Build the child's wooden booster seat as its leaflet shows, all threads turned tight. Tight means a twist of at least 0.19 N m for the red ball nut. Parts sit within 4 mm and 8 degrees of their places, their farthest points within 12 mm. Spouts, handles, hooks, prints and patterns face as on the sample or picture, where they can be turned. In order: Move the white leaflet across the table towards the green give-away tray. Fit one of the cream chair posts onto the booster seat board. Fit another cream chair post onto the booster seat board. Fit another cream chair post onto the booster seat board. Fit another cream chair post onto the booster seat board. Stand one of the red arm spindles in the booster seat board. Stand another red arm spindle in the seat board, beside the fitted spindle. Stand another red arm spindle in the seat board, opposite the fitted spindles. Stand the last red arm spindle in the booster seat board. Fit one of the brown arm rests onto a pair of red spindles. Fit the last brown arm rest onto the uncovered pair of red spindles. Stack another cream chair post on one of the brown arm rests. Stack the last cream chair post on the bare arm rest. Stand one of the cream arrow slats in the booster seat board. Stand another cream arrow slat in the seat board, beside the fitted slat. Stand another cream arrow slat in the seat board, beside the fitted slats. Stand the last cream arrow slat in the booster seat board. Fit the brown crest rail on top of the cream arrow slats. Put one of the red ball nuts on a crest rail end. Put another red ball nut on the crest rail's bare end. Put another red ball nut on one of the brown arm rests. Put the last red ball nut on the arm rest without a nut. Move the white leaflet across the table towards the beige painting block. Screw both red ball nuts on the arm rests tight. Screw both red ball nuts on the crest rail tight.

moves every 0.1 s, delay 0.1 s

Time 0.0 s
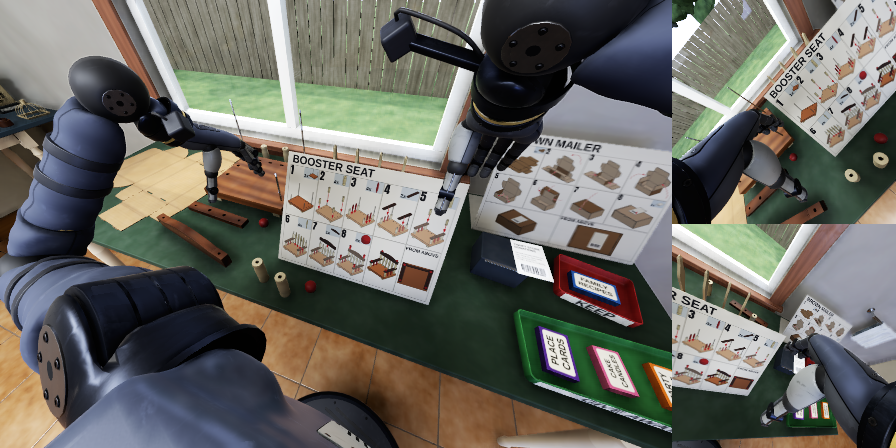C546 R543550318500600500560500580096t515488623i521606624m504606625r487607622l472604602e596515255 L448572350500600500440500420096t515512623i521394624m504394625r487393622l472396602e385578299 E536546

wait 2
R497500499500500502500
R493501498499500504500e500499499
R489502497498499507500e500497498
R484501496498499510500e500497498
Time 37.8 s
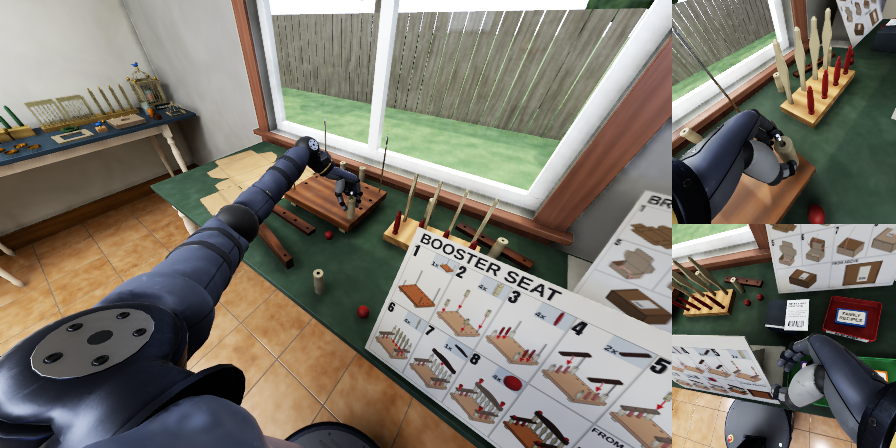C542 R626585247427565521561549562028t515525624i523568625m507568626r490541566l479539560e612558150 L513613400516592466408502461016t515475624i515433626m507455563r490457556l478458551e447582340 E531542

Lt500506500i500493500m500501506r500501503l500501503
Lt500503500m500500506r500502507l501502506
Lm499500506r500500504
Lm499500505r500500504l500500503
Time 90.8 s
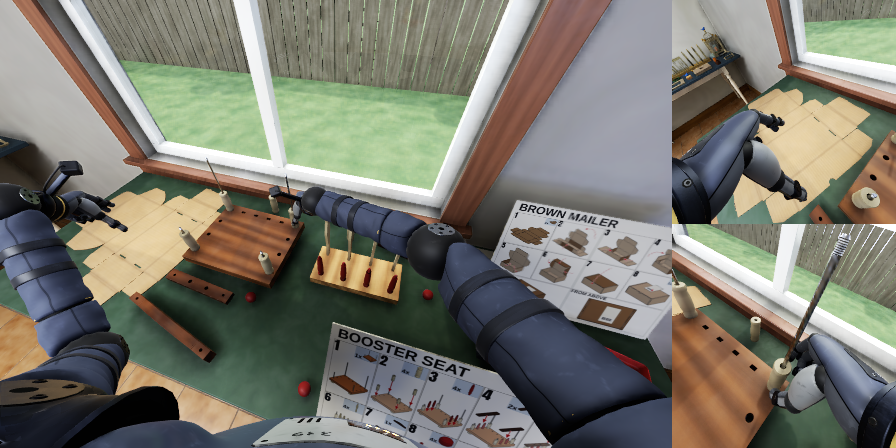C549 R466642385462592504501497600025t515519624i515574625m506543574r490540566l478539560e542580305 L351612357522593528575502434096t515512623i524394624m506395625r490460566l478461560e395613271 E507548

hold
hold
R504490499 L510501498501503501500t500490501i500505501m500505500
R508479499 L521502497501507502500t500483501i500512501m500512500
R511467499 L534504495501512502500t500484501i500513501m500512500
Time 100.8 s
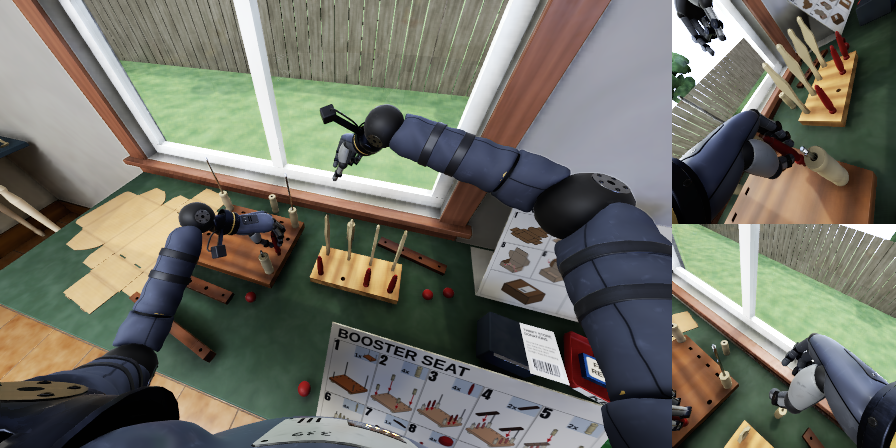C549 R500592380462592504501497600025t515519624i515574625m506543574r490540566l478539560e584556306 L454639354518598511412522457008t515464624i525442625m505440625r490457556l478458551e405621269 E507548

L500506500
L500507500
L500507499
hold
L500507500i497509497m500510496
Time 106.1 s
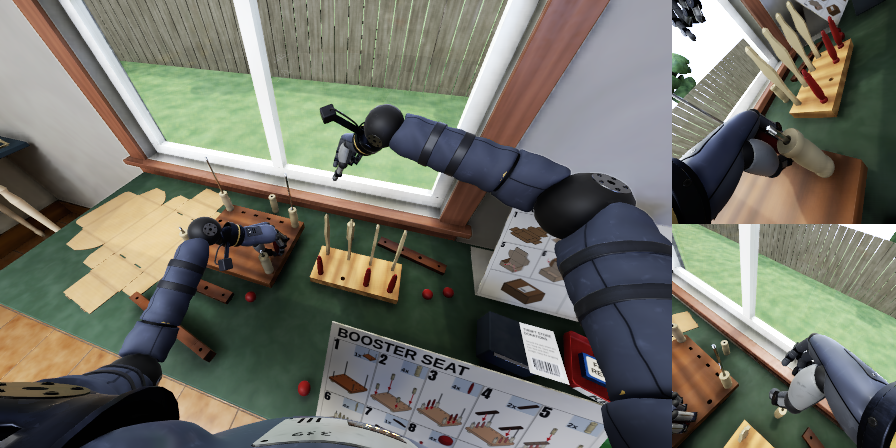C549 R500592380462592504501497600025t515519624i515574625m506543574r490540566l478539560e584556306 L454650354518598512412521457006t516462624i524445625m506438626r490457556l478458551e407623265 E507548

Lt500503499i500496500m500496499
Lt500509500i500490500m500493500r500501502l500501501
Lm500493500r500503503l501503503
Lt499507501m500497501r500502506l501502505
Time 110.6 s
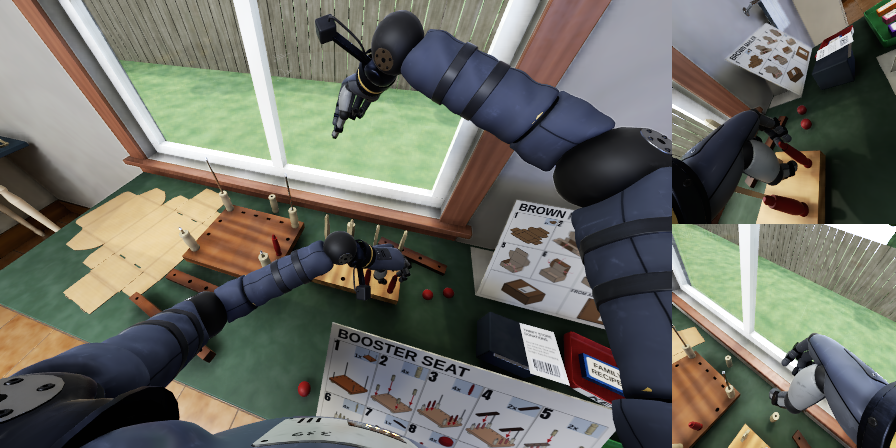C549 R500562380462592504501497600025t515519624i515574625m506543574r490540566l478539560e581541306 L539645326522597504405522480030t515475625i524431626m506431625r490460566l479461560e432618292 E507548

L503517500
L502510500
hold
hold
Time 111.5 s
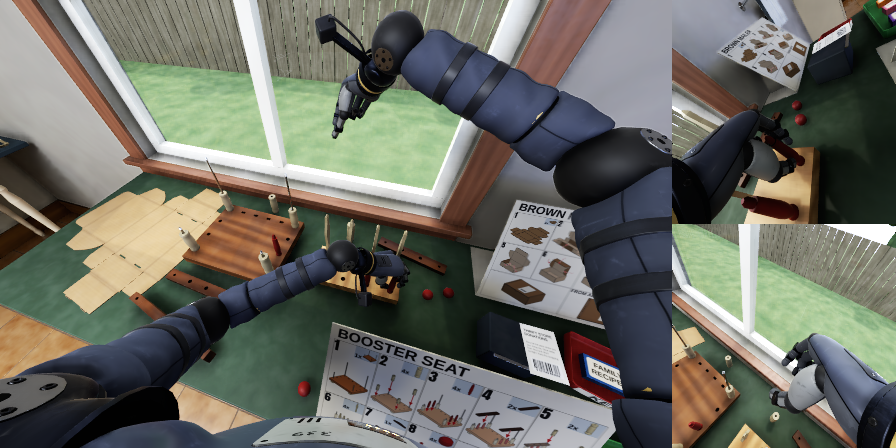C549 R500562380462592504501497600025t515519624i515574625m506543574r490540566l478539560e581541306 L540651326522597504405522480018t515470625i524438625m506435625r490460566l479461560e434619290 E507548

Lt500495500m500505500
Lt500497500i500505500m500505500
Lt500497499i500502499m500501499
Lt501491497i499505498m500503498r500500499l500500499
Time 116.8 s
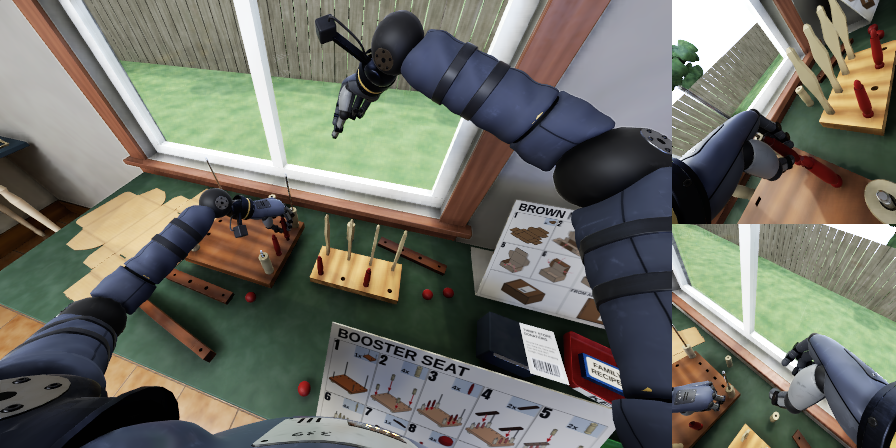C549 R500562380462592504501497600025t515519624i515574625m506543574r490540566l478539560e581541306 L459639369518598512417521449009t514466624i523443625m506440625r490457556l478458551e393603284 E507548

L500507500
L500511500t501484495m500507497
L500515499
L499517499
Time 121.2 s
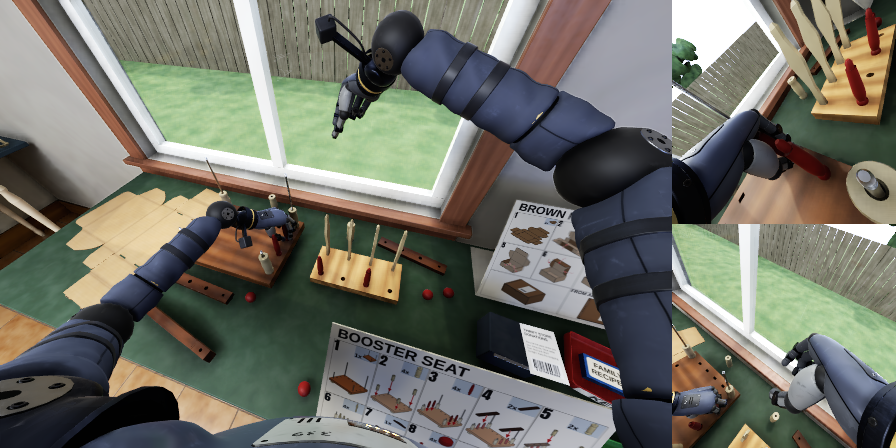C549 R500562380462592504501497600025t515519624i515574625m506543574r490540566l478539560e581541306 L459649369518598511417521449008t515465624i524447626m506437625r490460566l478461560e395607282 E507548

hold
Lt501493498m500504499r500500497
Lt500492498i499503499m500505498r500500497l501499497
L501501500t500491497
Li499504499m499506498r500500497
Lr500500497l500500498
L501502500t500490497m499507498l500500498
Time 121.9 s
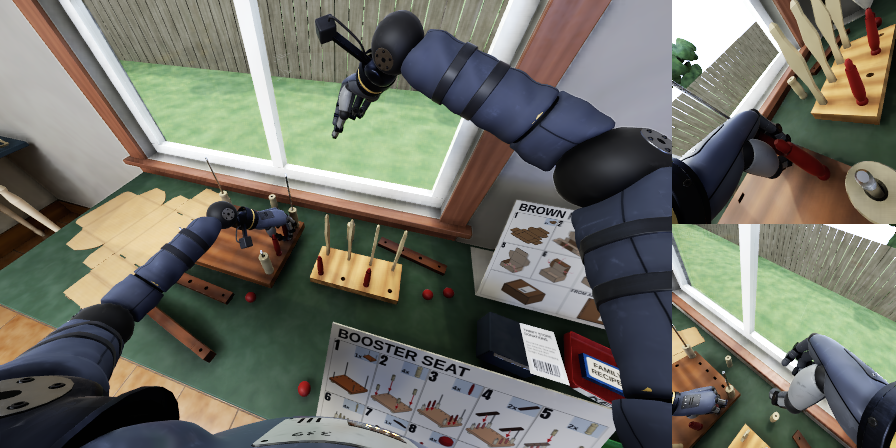C549 R500562380462592504501497600025t515519624i515574625m506543574r490540566l478539560e581541306 L459650369518598511417521449004t516462623i523449625m506438625r490460559l479460554e396607282 E507548

Lt500489496m500507497r500499497l500500498
Lt500487496i499503499m500507497l500499498
L500500500i499502499m500508497
Lt500490497m500506498
Lt500497499i500501500m500502499l500500501
Lt500501500i500499500m500499500r500500501l500501501
Lt500503500i500498500m500498500
Lt500504500i500496500m500497500
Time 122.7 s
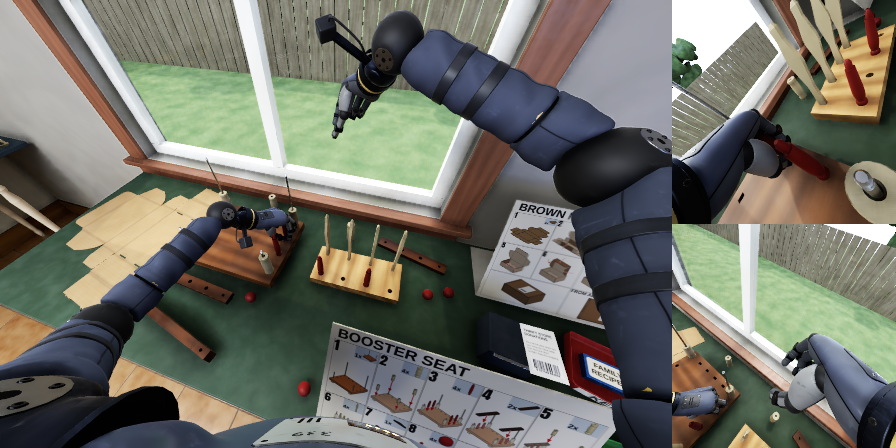C549 R500562380462592504501497600025t515519624i515574625m506543574r490540566l478539560e581541306 L459649369518598511417521449004t516463624i523450624m506437625r490459557l478460552e395607282 E507548

Lt500504500i501495500m500496500
L500500500t500510500i501484500m500492500r500500502l501501503
Li501481500m500496500
Li500485501m500499500r500499504
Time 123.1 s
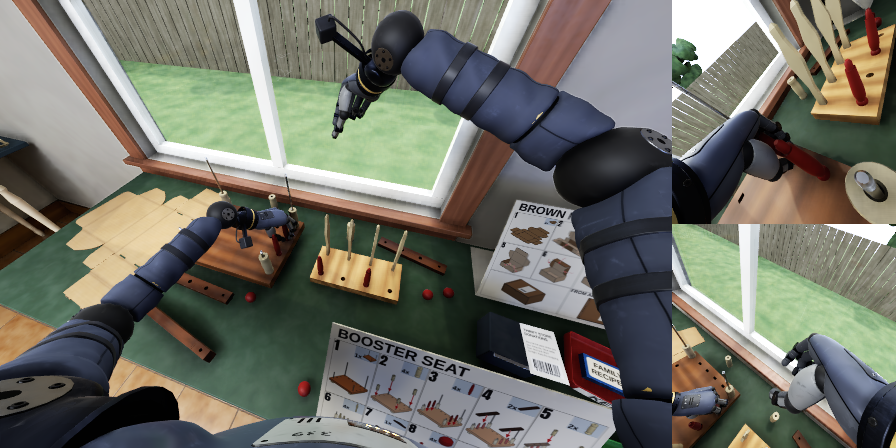C549 R500562380462592504501497600025t515519624i515574625m506543574r490540566l478539560e581541306 L459649369518598511417521449016t516468624i524443624m506432625r490459558l478461553e395607282 E507548

Li500496501r500500504l500500502
hold
Ll500500502
Lr499500502
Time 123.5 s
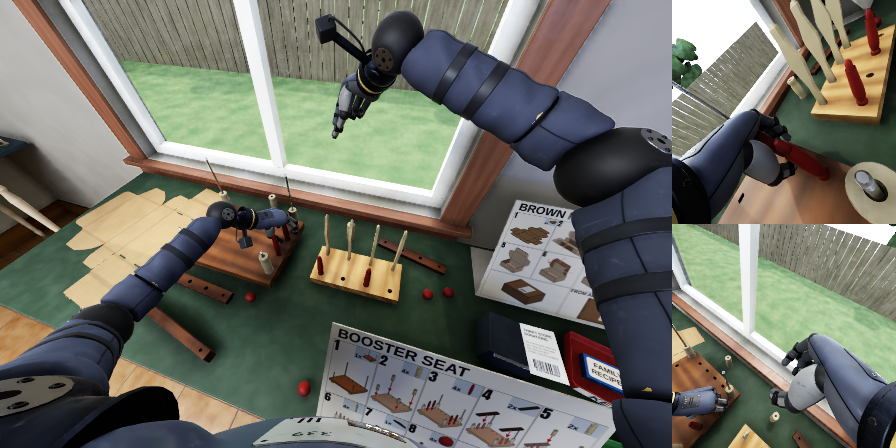C549 R500562380462592504501497600025t515519624i515574625m506543574r490540566l478539560e581541306 L459649369518598511417521449029t515475624i524431625m506431625r490459564l479461557e395607282 E507548

Ll500500502
Lt500501501r500500502
Ll500500502
hold
L500500501t500496500i500504500m500504500
Lt500494500i500505500m500505500
Lt500494500i500505500m500505500
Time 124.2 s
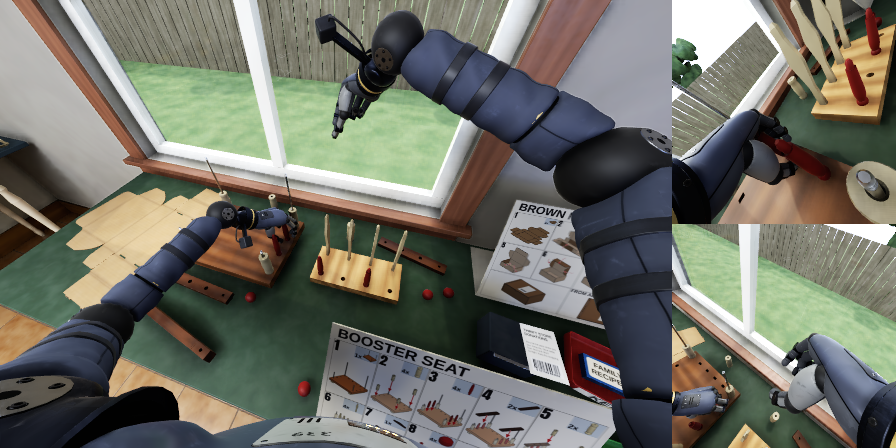C549 R500562380462592504501497600025t515519624i515574625m506543574r490540566l478539560e581541306 L459649369518598511417521449026t515474625i524433625m506433625r490459566l478461560e395607282 E507548

Lt500495500i500505500m500505500
Lt500495500i500505500m500505500
Lt500495500i500505500m500505500
Lt499495500i500505500m500500499
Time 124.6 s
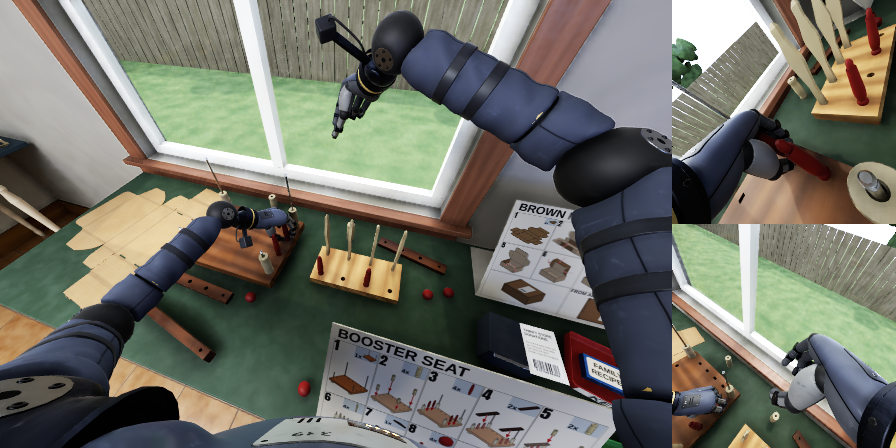C549 R500562380462592504501497600025t515519624i515574625m506543574r490540566l478539560e581541306 L459649369518598511417521449014t516467625i524439625m506438626r490459566l478461560e396607282 E507548

Lt499495500i500505500
Lt500499499i500505500
Li500505500
Li500506500
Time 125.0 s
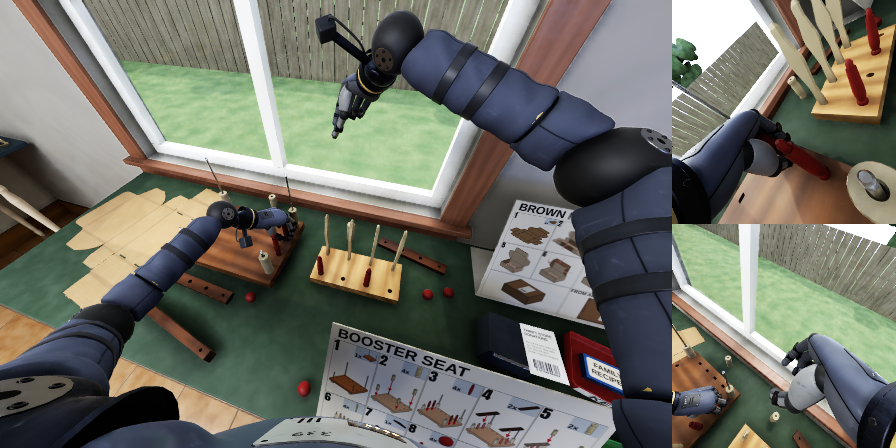C549 R500562380462592504501497600025t515519624i515574625m506543574r490540566l478539560e581541306 L459649369518598511417521449009t515465625i524445626m506437625r490459566l478461560e396607282 E507548

Lt500493498i499501499m500502499l501500499
Lt500490498i499501498m500503499r500500497l501500497
Lt500489498i499501498m500504499
Lt500489497i499502499m500505498
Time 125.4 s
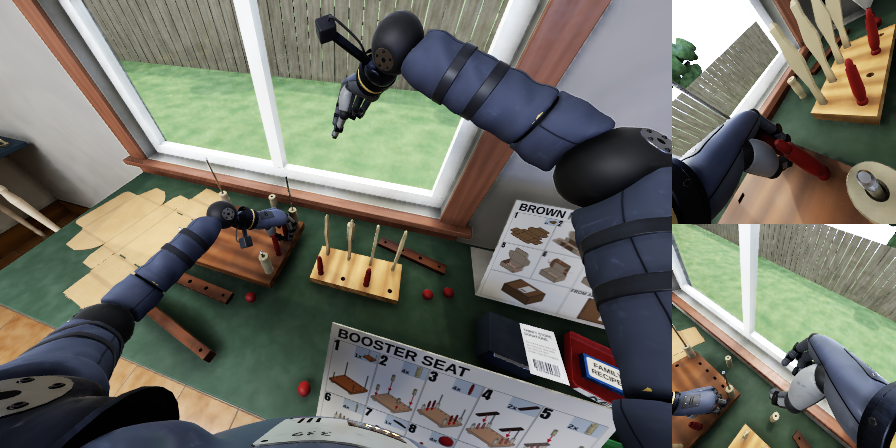C549 R500562380462592504501497600025t515519624i515574625m506543574r490540566l478539560e581541306 L459649369518598511417521449006t515463624i524447625m506437625r490459564l479461558e396607282 E507548

L501500500t500489497i499504499m500506498r500500497l501499497
L501501499t500488495m500507497
L501501499t501486495i499505498m500508497r500500497
Lt501486495r500500497l500500498
L501501499t501488496i499501499l500500498
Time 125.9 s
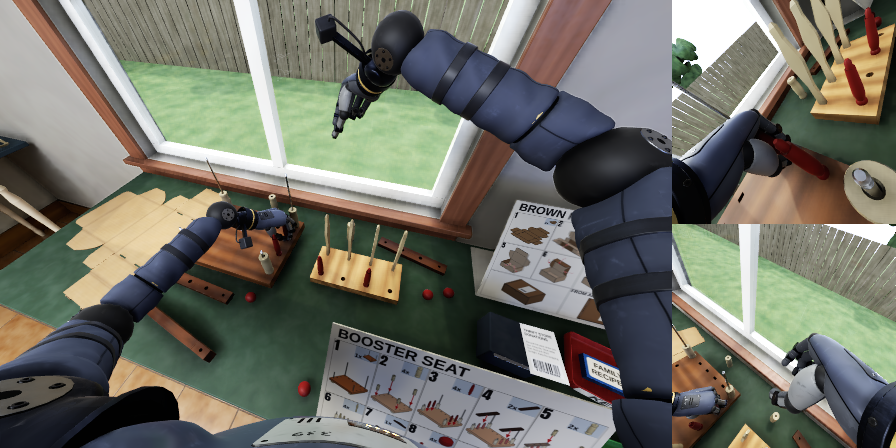C549 R500562380462592504501497600025t515519624i515574625m506543574r490540566l478539560e581541306 L459650368518598511417521449003t515461624i523449624m506437625r491459560l480460554e395607282 E507548

Lt500490497i500499500m499507497r499499497l500500498
L501500500t500489496m499508497l500499498
L500499501t500491497i500501500m500506498l500499499
Lt500497499i500501500m501502499r500500501l500500501
Lt500501500i499500500m501499500r501501501
Lt500502500i500498500m500498500
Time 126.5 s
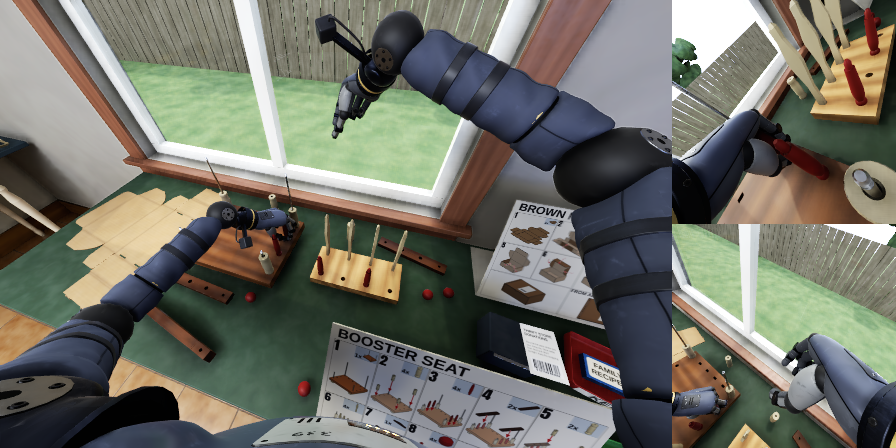C549 R500562380462592504501497600025t515519624i515574625m506543574r490540566l478539560e581541306 L459649368517598511417521449005t516462624i523449624m507436625r490459558l479460553e395607282 E507548

Lt500503500i500496500m500497500
Lt500504500i500495500m500496500
Lt499512500i501485501m500492500r500500502l500500502
Li501483501m500495500r499499504l500500503
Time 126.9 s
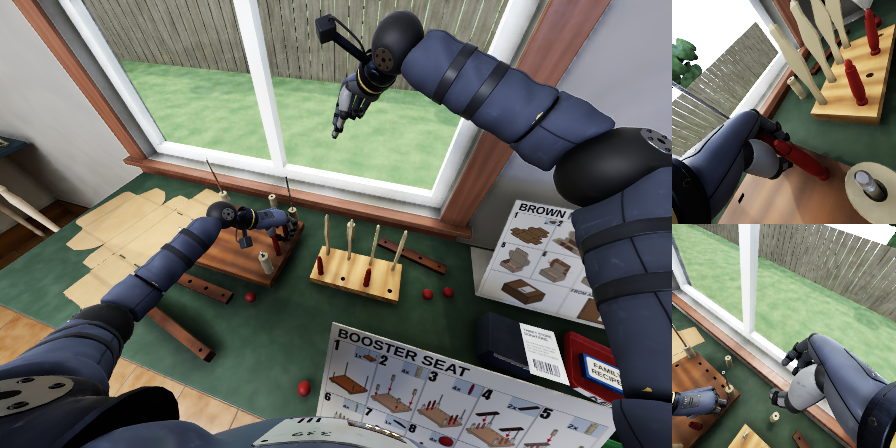C549 R500562380462592504501497600025t515519624i515574625m506543574r490540566l478539560e581541306 L459649369518598511417521449012t516466624i523444624m507433625r491460558l479460553e395607282 E507548

Lt500508500i501484501m500499500r499499505l500501503
Li500495500m500502500r499500504l500500502
Li500501500r500500502l500500502
Lr500500502
Li500502500r500500502l500500502
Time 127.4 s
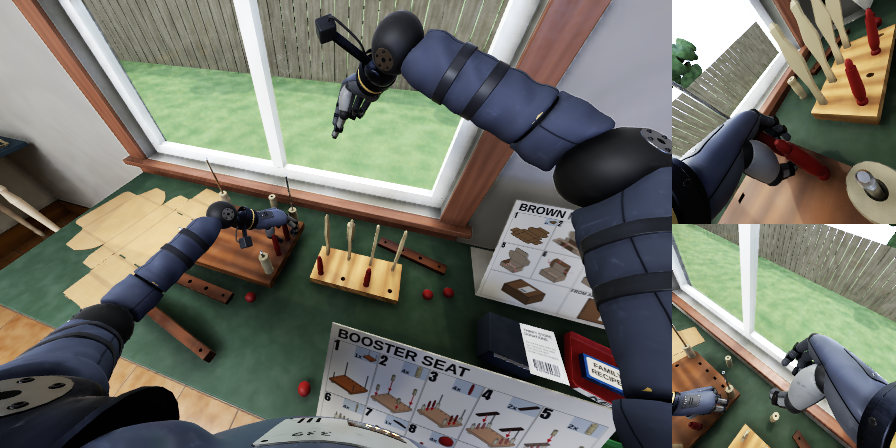C549 R500562380462592504501497600025t515519624i515574625m506543574r490540566l478539560e581541306 L459649369518598511417521449030t515475624i524430625m507431625r490459564l478460557e395607282 E507548

hold
hold
L499490499l501500501
L498478497
L500465493
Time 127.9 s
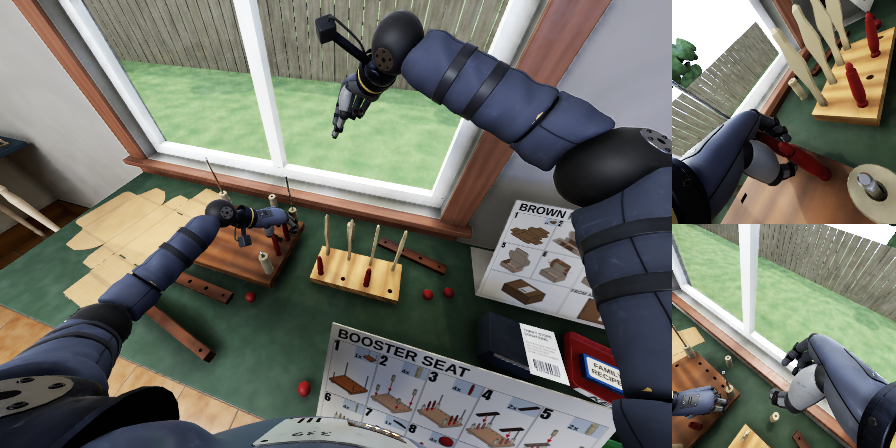C549 R500562380462592504501497600025t515519624i515574625m506543574r490540566l478539560e581541306 L458645368518598511417521449030t515476624i524431625m507431625r490459566l479460559e394605282 E507548

L506458487499501501500
L516457481499500502500
L526461475498499502500
L532467470498498501500
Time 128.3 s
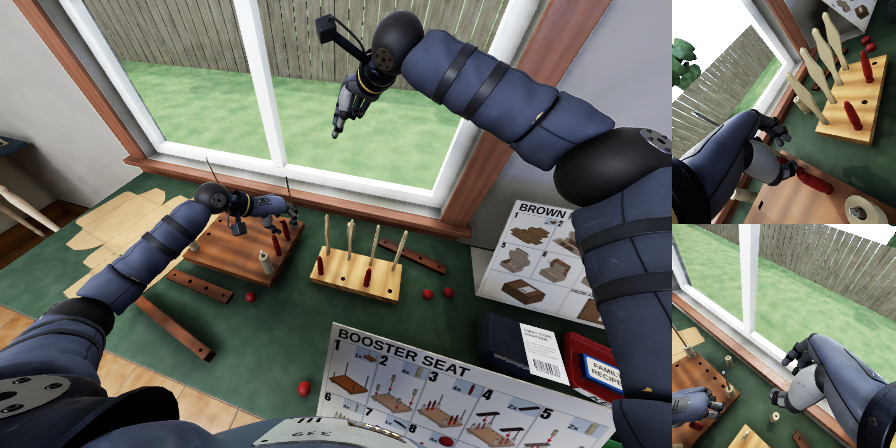C549 R500562380462592504501497600025t515519624i515574625m506543574r490540566l478539560e581541306 L463629362516598510416519449030t515476624i524431625m507431625r490459566l479460559e390601282 E507548

L534475467499497501500
L534494464500494500500
L533512464502491498500
L526527470502491496500
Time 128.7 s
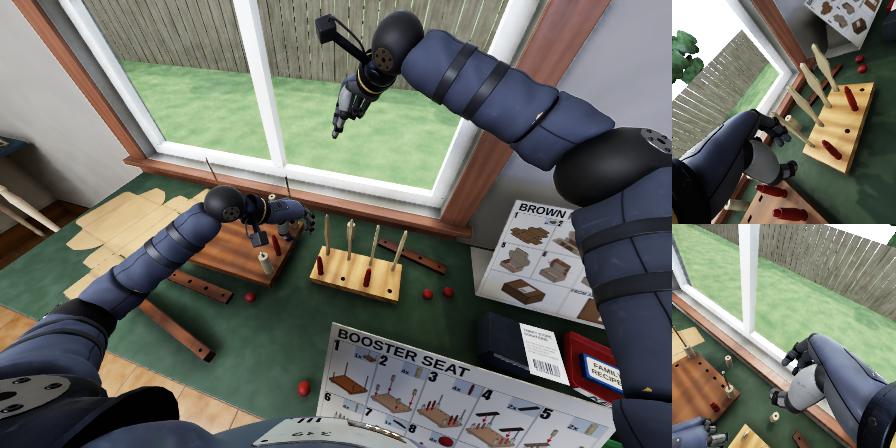C549 R500562380462592504501497600025t515519624i515574625m506543574r490540566l478539560e581541306 L479623345514598512421519441030t515476624i524431625m507431625r490459566l479460559e392604280 E507548

L517535479502492496500
L510532490501494497500
L506523498
L502512501
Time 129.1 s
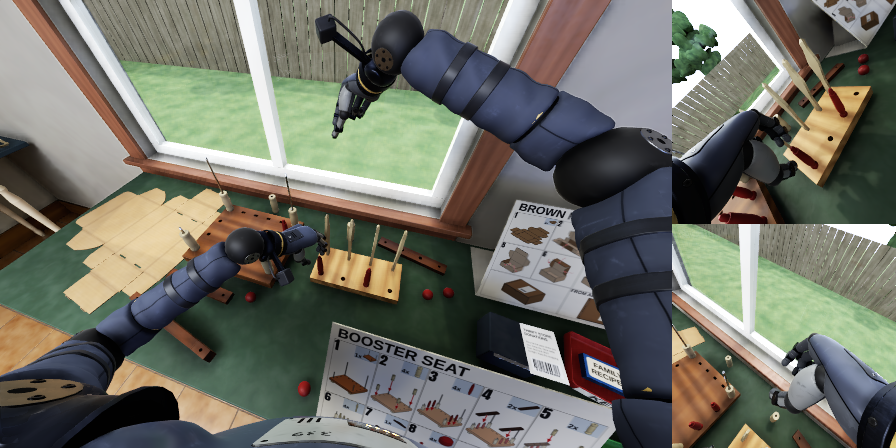C549 R500562380462592504501497600025t515519624i515574625m506543574r490540566l478539560e581541306 L485635339517597515428523435030t515476624i524431625m507431625r490459566l479460559e394611273 E507548

L501504501
hold
hold
L501508501
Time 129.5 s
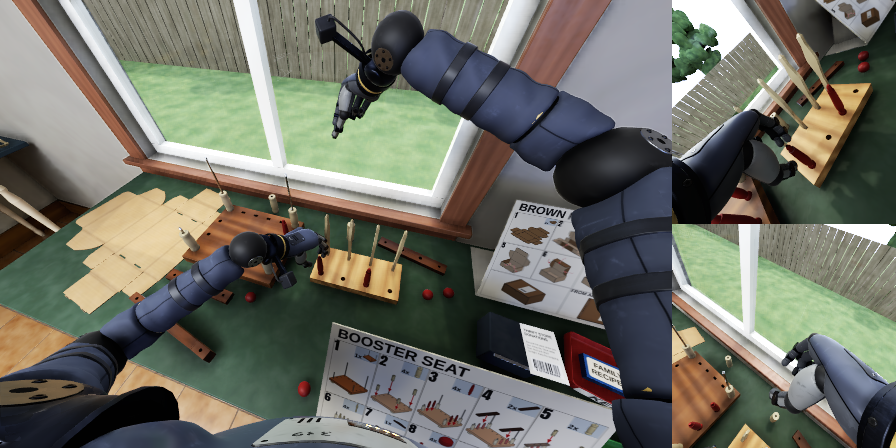C549 R500562380462592504501497600025t515519624i515574625m506543574r490540566l478539560e581541306 L485637339517597515428523435030t515476624i524431625m507431625r490459566l479460559e395613272 E507548

L503516503
L504522503
L504524503501500501500
L504521503
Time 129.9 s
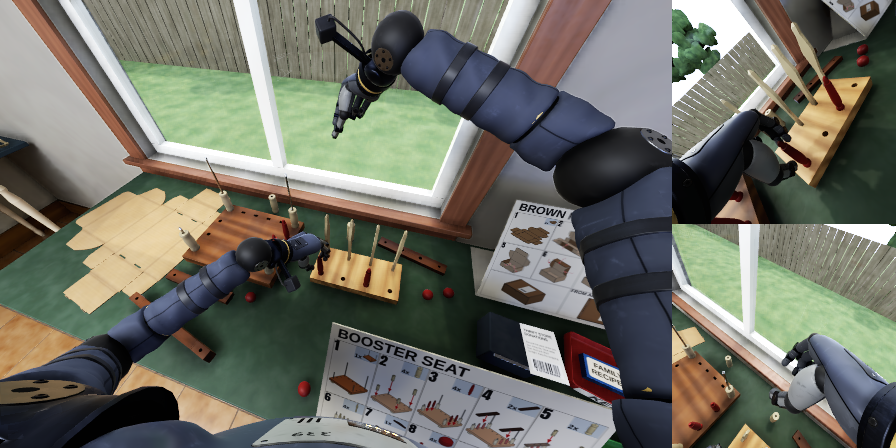C549 R500562380462592504501497600025t515519624i515574625m506543574r490540566l478539560e581541306 L487646341517597515427523435030t515476624i524431625m507431625r490459566l479460559e398615270 E507548

L504516503500500500500
L502509502
hold
hold
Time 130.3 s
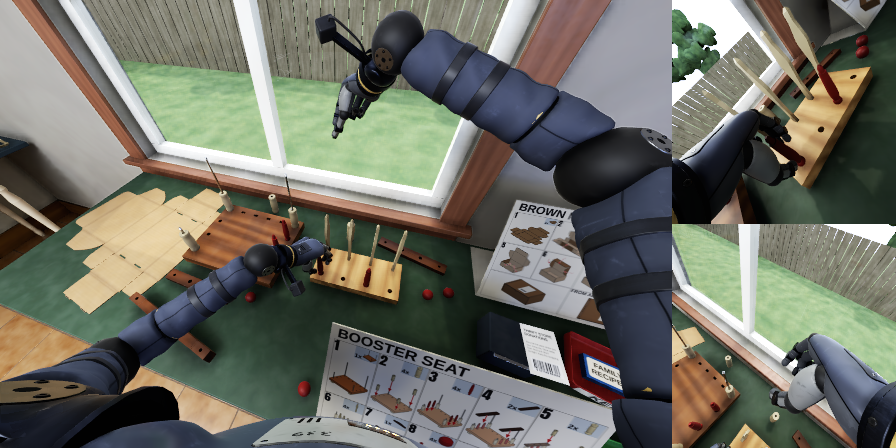C549 R500562380462592504501497600025t515519624i515574625m506543574r490540566l478539560e581541306 L488651342517597515427523435030t515476624i524431625m507431625r490459566l479460559e399617270 E507548

Lt500496500i500503500m500505500
Li500504500
Lt500496500m500505500
Lt500496500i500504500m500506500
Lt500496500i500504500m500506500
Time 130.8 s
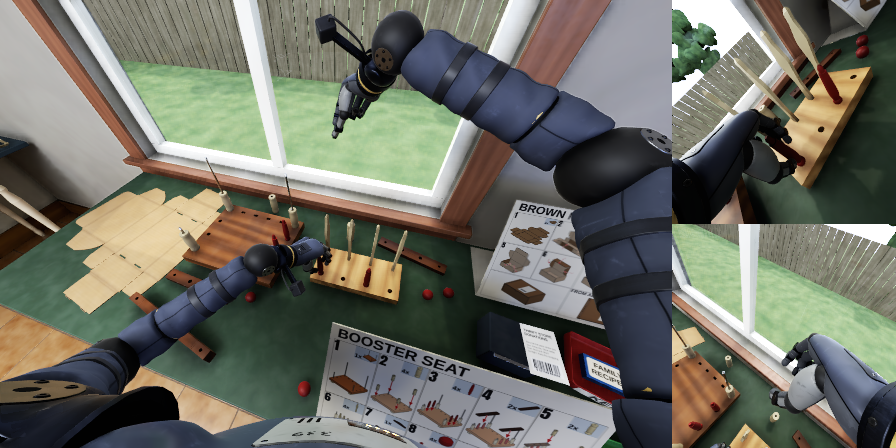C549 R500562380462592504501497600025t515519624i515574625m506543574r490540566l478539560e581541306 L488651342517597515427523435022t515472624i524434625m507435625r490459566l479460559e399617270 E507548

Lt500496500i500504500m500506500
Lt500496500i500504500m500506500
Lt499496500i500504500m500506499
Lt499501500i500504500m500501499
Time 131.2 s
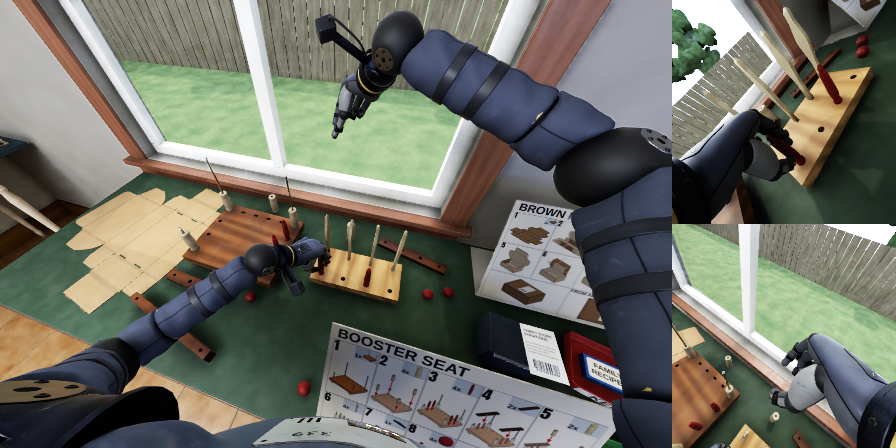C549 R500562380462592504501497600025t515519624i515574625m506543574r490540566l478539560e581541306 L488651342517597515427523435012t516468625i524439625m507442626r490459566l479460559e399617270 E507548

Lt500498499i499500500m499502499
L500501500t500491497i499502499m499504498r500500499
Lt501485495i499504498m499507497r500500497l500500497
Lt501488497m500506498
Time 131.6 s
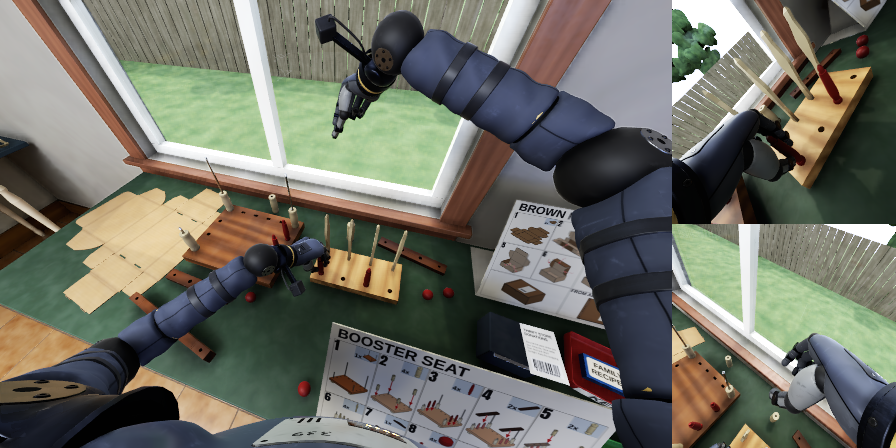C549 R500562380462592504501497600025t515519624i515574625m506543574r490540566l478539560e581541306 L488651342517597515427523435011t515468624i523440625m506444625r490459566l479460559e399617270 E507548

Lr500500497
Li499506498r500500497l501499498
Ll501499498
Lr500500497l501499498
L500498500l500500498
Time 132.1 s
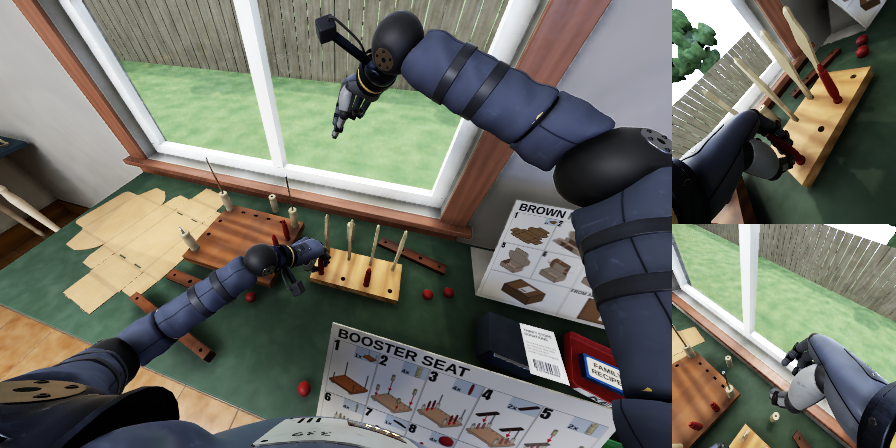C549 R500562380462592504501497600025t515519624i515574625m506543574r490540566l478539560e581541306 L488651342517597515427523435009t516466624i524440625m506445625r490459561l479459555e399617270 E507548

L501490499r500499497l500500498
L501479499
L501468500r500499498l500499498
L501460500
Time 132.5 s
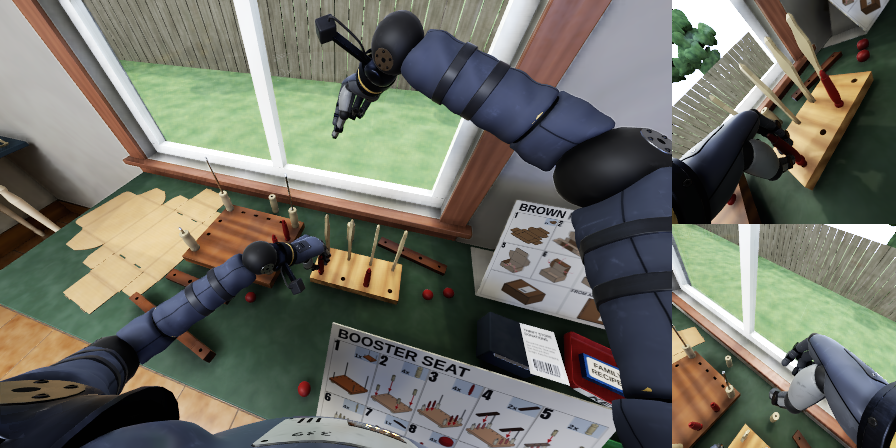C549 R500562380462592504501497600025t515519624i515574625m506543574r490540566l478539560e581541306 L488646341517597515427523435009t516466624i524440625m506445625r490459558l479459553e399616271 E507548

L500453499r500499498
L499448500
L494448502
L486450505
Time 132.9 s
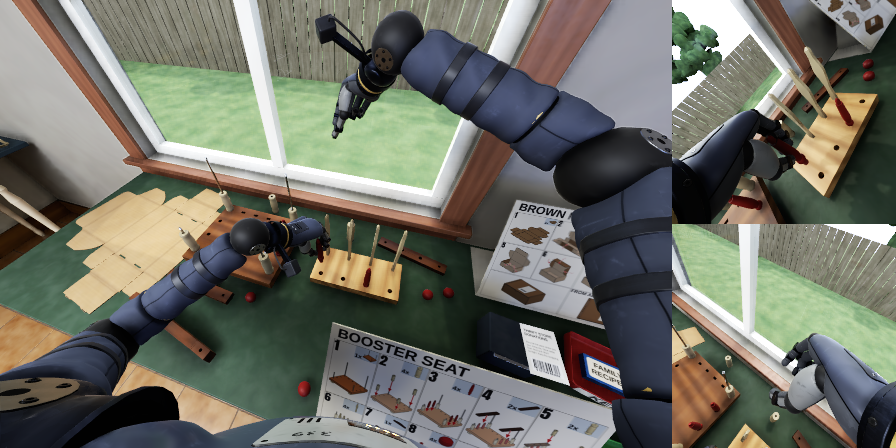C549 R500562380462592504501497600025t515519624i515574625m506543574r490540566l478539560e581541306 L488623342517597516428523435009t516466624i524440625m506445625r490458556l478458551e397609281 E507548

L473460509t500490497m500504498r499499500
L461471513499500499500
L454483516
L450491518
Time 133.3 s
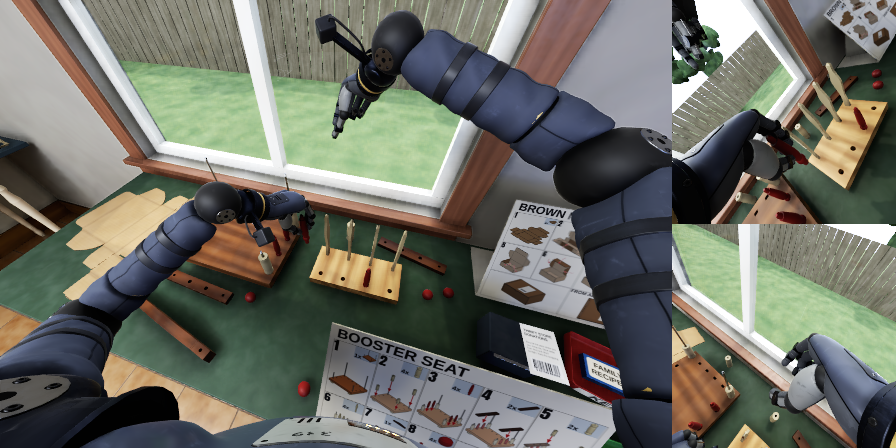C549 R500562380462592504501497600025t515519624i515574625m506543574r490540566l478539560e581541306 L477608345517597515428523435009t516466624i524440625m507445625r490457556l478458551e390601283 E507548

L449495518
L449495518e480483483
L450495517
L450495517
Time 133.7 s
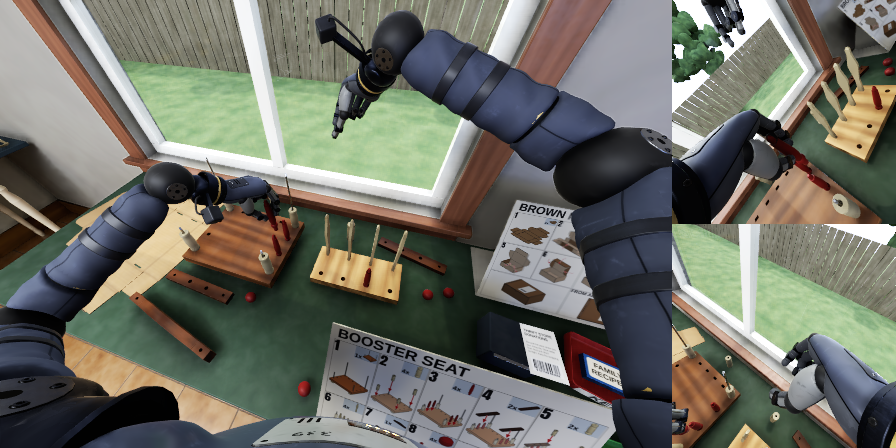C549 R500562380462592504501497600025t515519624i515574625m506543574r490540566l478539560e581541306 L454605353518597515428523435009t515466624i524440625m507445625r490457556l478458551e379592275 E507548

L449496518
L449496518
L449495517499501500500t500489497
L449495517t500490497
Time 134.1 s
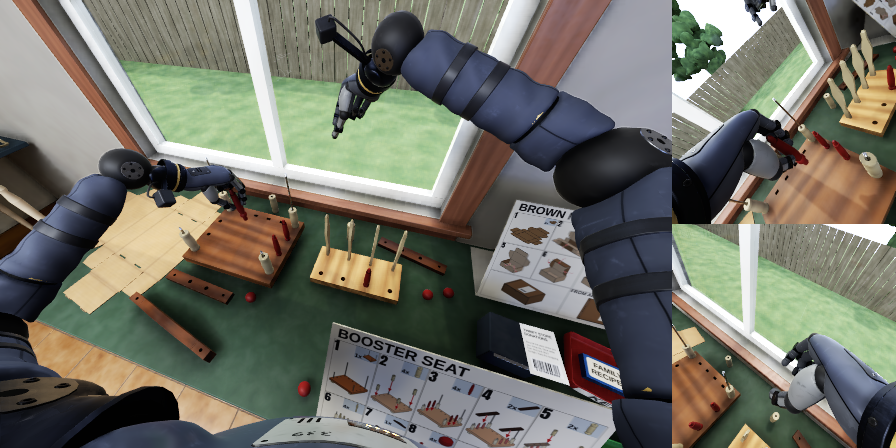C549 R500562380462592504501497600025t515519624i515574625m506543574r490540566l478539560e581541306 L432603361518597515428523435009t515466624i524440625m507445625r490457556l478458551e374586271 E507548

L449495518500500500500
L450495518t501489497
L450498518t500490497
L451504517t501488496i499506498
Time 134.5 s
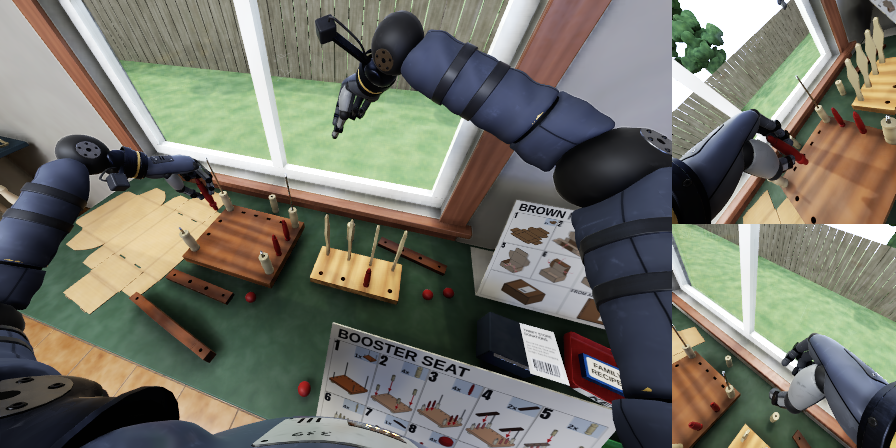C549 R500562380462592504501497600025t515519624i515574625m506543574r490540566l478539560e581541306 L409601369519597514427523435009t515466624i524440625m507445625r490457556l478458551e374583274 E507548

L458518514t501489496
L467534511500500500500t501488496i499507498m499505498
L481546507t501486495m499506497
L493551503i498508497
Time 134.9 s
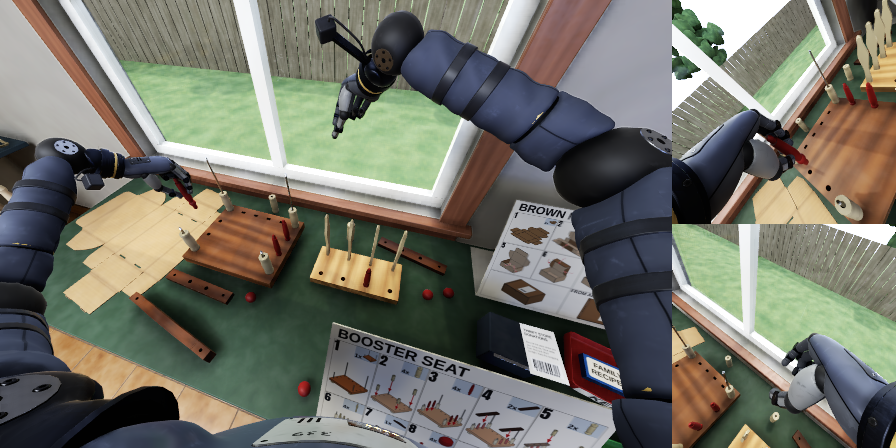C549 R500562380462592504501497600025t515519624i515574625m506543574r490540566l478539560e581541306 L390611376520597514427524436008t515466624i524440625m506445625r490457556l478458551e379585282 E507548

L498551500t501488497i498507498m500505498
L500547499t500491497i498506498m500503499
L500536500
L500523500
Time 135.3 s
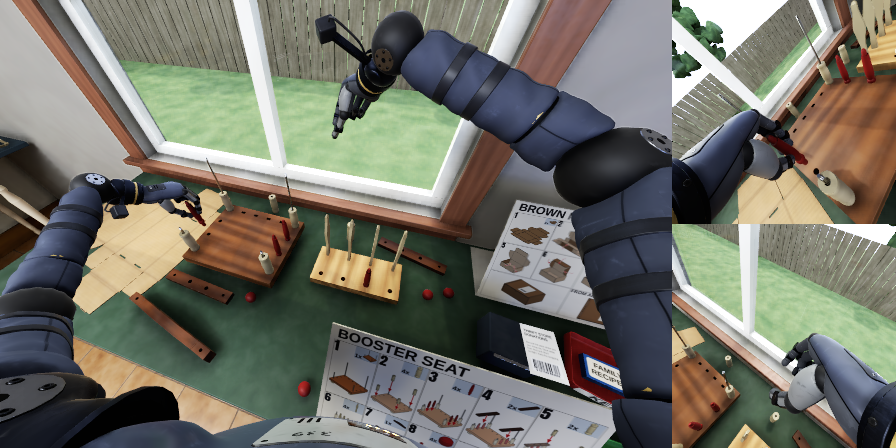C549 R500562380462592504501497600025t515519624i515574625m506543574r490540566l478539560e581541306 L389631376520597514427524436008t515466624i524440625m506445625r490457556l478458551e382591282 E507548

L500511500499500500500
hold
hold
hold
